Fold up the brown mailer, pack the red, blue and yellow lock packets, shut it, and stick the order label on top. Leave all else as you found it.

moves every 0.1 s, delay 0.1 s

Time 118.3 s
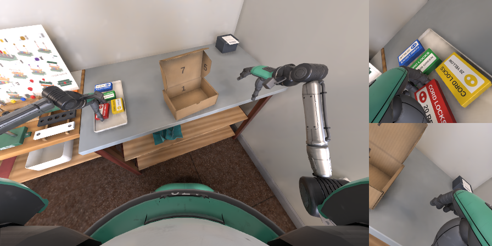C557 R568594358491597522462477590096t515488623i521603625m504606626r488607621l472603603e592590252 L398620345499600500523501403087t514505625i521404625m504403625r488403621l472407608e377550243 E500552

hold
L500489500r500502500
L500477500
L501464500
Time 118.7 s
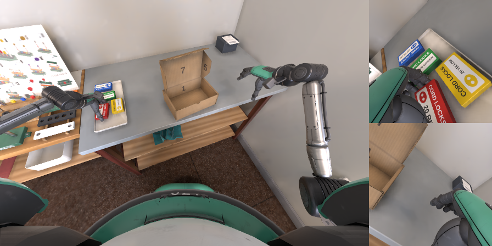C557 R568594358491597522462477590096t515488623i521603625m504606626r488607621l472602603e592590252 L399619345499600500522500403087t514506625i521404625m504403625r487404622l472407608e377549243 E500552

L506459498
L522461493502499500500
L540468488505498501500
L554480484506497502500
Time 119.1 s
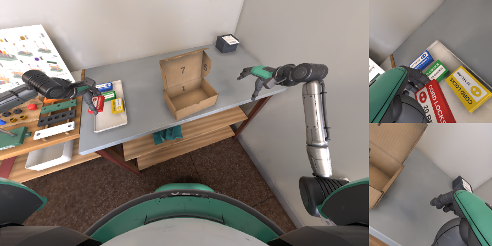C557 R568594358491597522462477590096t515488623i521603625m504606626r488607621l472603603e592590252 L402603344499600501523502403087t514505625i521404625m504403625r487404621l472407608e375542242 E500552

L560489482506497502500
L562494481507497502500t500491502m500502501
L562495481507497502500
L563495481507497502500e523544522
